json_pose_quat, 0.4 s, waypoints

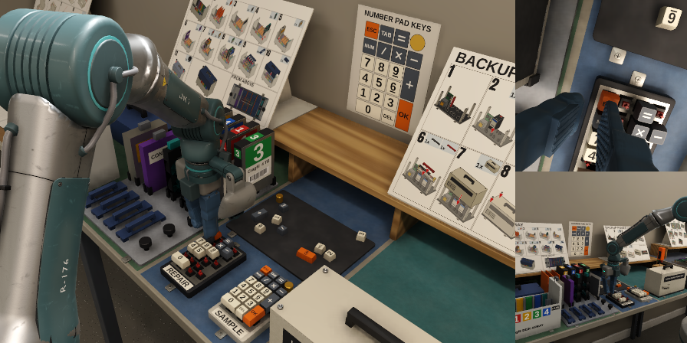R 465 296 49, 1 -2 -100, 9 -100 2, 18. Base. Camera 73 -344 699, 52 64 -57, 78 -63 0
{"arm": {"position": [0.465, 0.296, 0.049], "rotation": [0.011, 0.999, 0.045, 0.004], "gripper": 0.018}, "base": [0.000, 0.000, 0.000]}

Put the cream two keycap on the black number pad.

{"arm": {"position": [0.502, 0.251, 0.064], "rotation": [0.048, 0.989, -0.142, -0.005], "gripper": 0.022}}
